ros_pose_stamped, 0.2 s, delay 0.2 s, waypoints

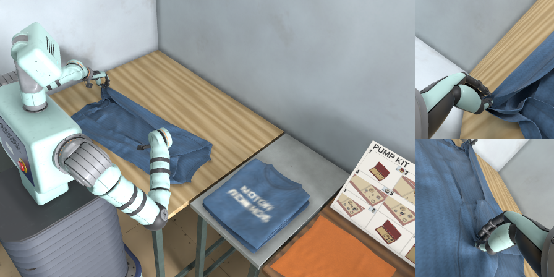R 429 -77 35, 0 0 -100, 74 67 0, 8, tips 13 29 104, 18 50 105, 4 49 105. L 484 439 63, 21 3 -98, -97 -11 -21, 0, tips 15 -36 102, 19 -49 105, 4 -46 105. Base. Camera -218 -955 1174, 52 50 -69, 72 -69 5
right_pose: {position: {x: 0.4286, y: -0.0773, z: 0.0353}, orientation: {x: -0.405, y: -0.914, z: 0.001, w: 0.001}}
right_gripper: {position: 0.0080}
right_thumb: {thumb_x: 0.0128, thumb_y: 0.0291, thumb_z: 0.1045}
right_index: {index_x: 0.0178, index_y: 0.0502, index_z: 0.1050}
right_middle: {middle_x: 0.0037, middle_y: 0.0492, middle_z: 0.1052}
left_pose: {position: {x: 0.4839, y: 0.4391, z: 0.0632}, orientation: {x: -0.741, y: 0.663, z: -0.068, w: 0.081}}
left_gripper: {position: 0.0000}
left_thumb: {thumb_x: 0.0146, thumb_y: -0.0359, thumb_z: 0.1025}
left_index: {index_x: 0.0192, index_y: -0.0485, index_z: 0.1047}
left_middle: {middle_x: 0.0038, middle_y: -0.0463, middle_z: 0.1047}
base: {forward: 0.0000, left: 0.0000, turn_left: 0.000}

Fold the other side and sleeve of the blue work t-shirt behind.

right_pose: {position: {x: 0.4261, y: -0.0791, z: 0.0345}, orientation: {x: -0.401, y: -0.916, z: 0.000, w: 0.001}}
right_gripper: {position: 0.0004}
right_thumb: {thumb_x: 0.0128, thumb_y: 0.0357, thumb_z: 0.1045}
right_index: {index_x: 0.0179, index_y: 0.0438, index_z: 0.1051}
right_middle: {middle_x: 0.0037, middle_y: 0.0413, middle_z: 0.1054}
left_pose: {position: {x: 0.4838, y: 0.4392, z: 0.0633}, orientation: {x: -0.741, y: 0.663, z: -0.068, w: 0.081}}
left_thumb: {thumb_x: 0.0151, thumb_y: -0.0498, thumb_z: 0.0964}
left_index: {index_x: 0.0173, index_y: -0.0375, index_z: 0.1003}
left_middle: {middle_x: 0.0033, middle_y: -0.0419, middle_z: 0.1025}
base: {forward: 0.0001, left: -0.0001, turn_left: -0.001}
